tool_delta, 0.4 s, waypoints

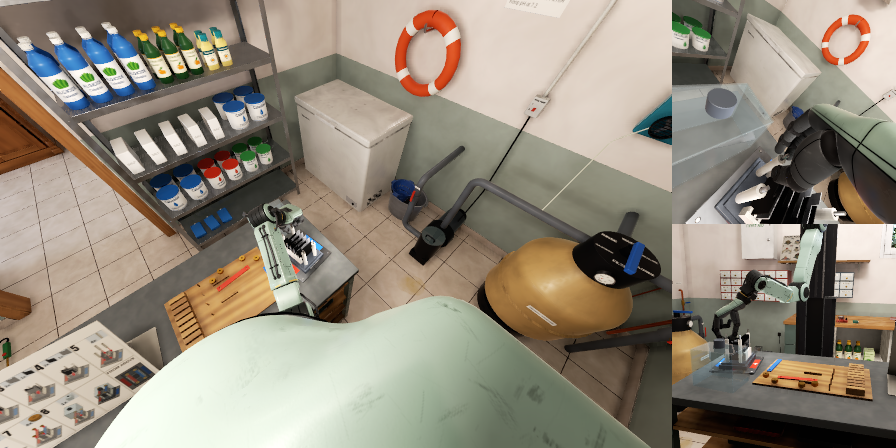R -195 796 548, 0 100 0, 45 0 89, 20, tips 19 37 149, 30 75 150, 8 76 150, -13 48 79. Base. Camera 940, 0 82 58, 100 0 0

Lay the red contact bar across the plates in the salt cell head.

R500500467500500500501t500500499i500500500m500500500r500501500 B500500500
